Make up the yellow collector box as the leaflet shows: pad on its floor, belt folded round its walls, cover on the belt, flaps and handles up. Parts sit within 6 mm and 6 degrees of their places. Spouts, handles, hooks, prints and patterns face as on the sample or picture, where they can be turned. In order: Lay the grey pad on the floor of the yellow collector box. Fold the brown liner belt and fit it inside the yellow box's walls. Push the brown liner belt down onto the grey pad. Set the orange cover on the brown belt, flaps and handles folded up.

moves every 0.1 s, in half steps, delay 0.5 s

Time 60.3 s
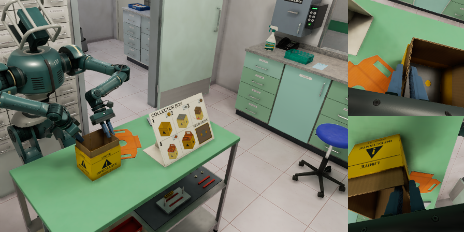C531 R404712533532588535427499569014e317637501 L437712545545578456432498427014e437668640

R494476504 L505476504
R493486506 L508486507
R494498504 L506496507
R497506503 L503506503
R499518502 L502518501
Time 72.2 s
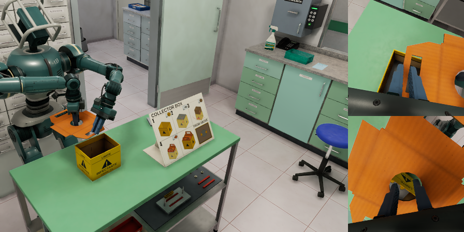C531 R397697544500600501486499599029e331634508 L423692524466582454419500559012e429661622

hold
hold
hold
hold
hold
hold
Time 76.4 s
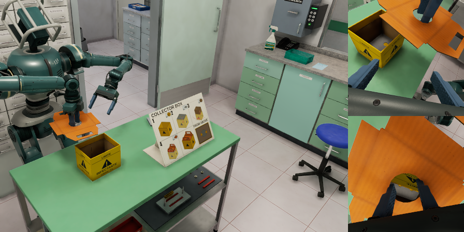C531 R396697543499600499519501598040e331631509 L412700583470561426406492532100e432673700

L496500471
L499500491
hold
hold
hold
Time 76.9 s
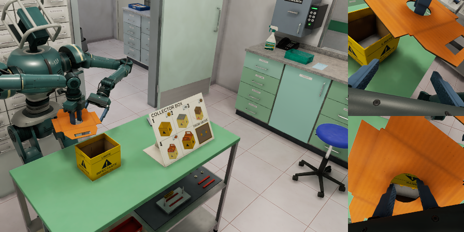C531 R397696544499600500528500596040e332630510 L404706573470556423405488528100e436679687

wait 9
L496484482501498503500
L491466467502498505500e514488462
L489456471502498505500
L495454485501500504500
L496450492
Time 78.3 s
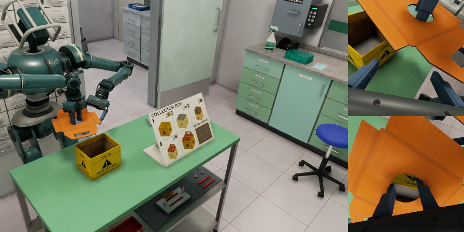C531 R397695544499600500528500596040e332630510 L404706570470556423405488528100e436679686

L499450491
R500504500498502499500 L502460490499498497500
L503470486498498493500
L499472478498500493500
L496474471498500495500
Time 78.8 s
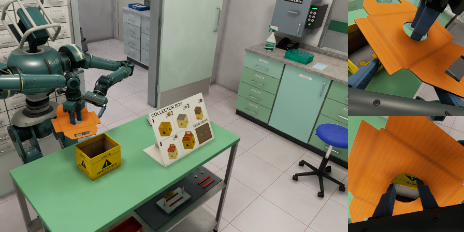C531 R397695544499600501527499596040e331630509 L403695565469556423405484527100e439676679

L489480466496500494500
L479480465494500493500
R500508513 L471484468
L470492472495502502500
L477500481
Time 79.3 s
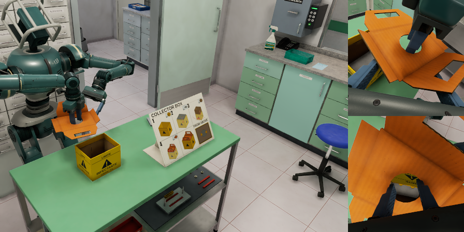C531 R397694543501600501529498596040e330630509 L403689562471558423404488527100e440673674

L489500490
L511498504497502503500
L537500516e498496533
L544504501499500504500
L537506480
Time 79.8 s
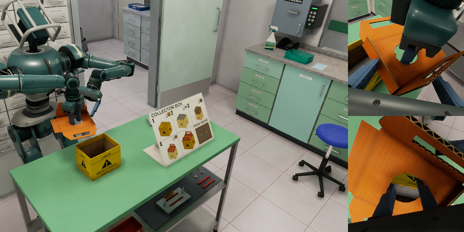C531 R396695543499600500528500596040e331631509 L399687556473558423404490526101e441672667

L524504475
L512504490
L503504537
L500506581500498500497
L506512600
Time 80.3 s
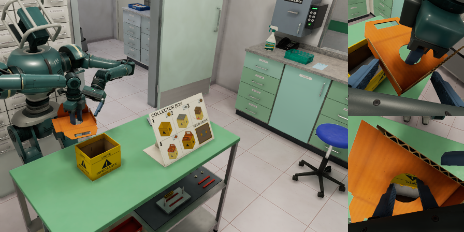C531 R397695544500600500529500596040e332630510 L404687557471556422405489528101e441671670

L511516591
L510514555
L503508520
L499502502
L500500500502500501503
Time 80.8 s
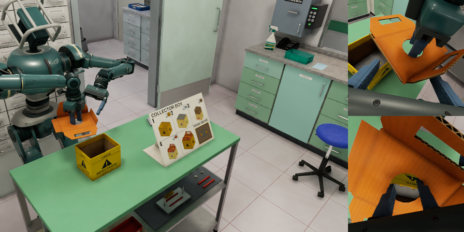C531 R397696544500600500528500596040e332630510 L405687566471556422404489527098e440672676

hold
hold
hold
hold
hold
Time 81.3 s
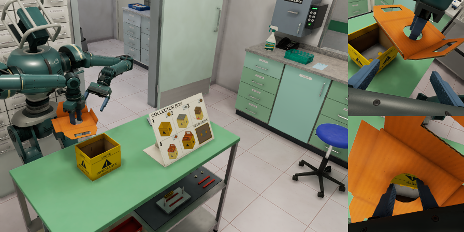C531 R397695544500600500528500596040e331630510 L407689575471556422404489527098e436672690

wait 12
R499502497500516500500 L501504503
R497506497501536498500 L500506506
R496510494499556496500e491488501 L500510511
R497512490498572495500e489482502 L500514513
R498512489497584490500 L499516515
R498512489498588489500 L502516513
R497510490500590489500 L500516513
R498508493502590490500e491480507 L500518513500502500500
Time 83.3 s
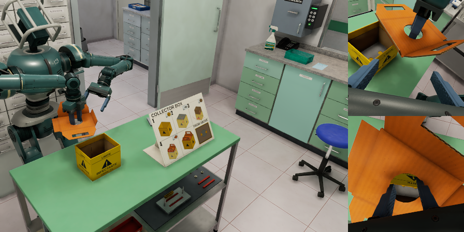C531 R397696544501600500544499590040e330629509 L407690576471556422404488527101e436672692

R499504496503590491500e494476511 L500516513
R499502497503590491500 L500516513
R501502498505590493500 L500516513
R500500500507590494500 L500516513
R501498503508590496500e505480517 L499516515
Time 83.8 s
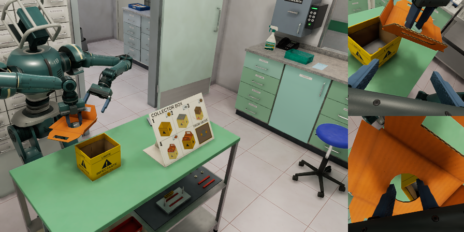C531 R396699541507600495594494533040e327625510 L407694579471556422404488527101e434673696

R501494504509590499500 L500518517
R502492507511590500500 L500518517
R502492507510592502500 L500516517499500497500
R501490509509590503500e511480523 L500516517
R503488510509588503500e511478523 L501516515
